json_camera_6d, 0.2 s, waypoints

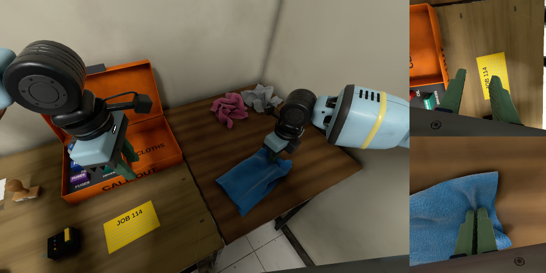R 223 68 596, 0 66 75, 82 -43 38, 2. L -154 61 383, 17 64 75, 9 75 -66, 32. Base. Head -6 49. Camera 1307, 0 -66 -75
{"right": {"position": [0.223, 0.068, 0.596], "rotation": [-0.577, -0.616, 0.536, 0.817, -0.432, 0.382], "gripper": 0.002}, "left": {"position": [-0.154, 0.061, 0.383], "rotation": [0.981, -0.178, -0.070, 0.088, 0.746, -0.660], "gripper": 0.032}, "base": [0.000, 0.000, 0.000], "head": [-0.099, 0.850]}

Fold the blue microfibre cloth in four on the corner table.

{"right": {"position": [0.224, 0.070, 0.598], "rotation": [-0.576, -0.614, 0.540, 0.817, -0.431, 0.383], "gripper": 0.003}, "left": {"position": [-0.154, 0.061, 0.384], "rotation": [0.981, -0.178, -0.070, 0.088, 0.746, -0.660], "gripper": 0.032}, "base": [0.000, 0.000, 0.000], "head": [-0.100, 0.849]}
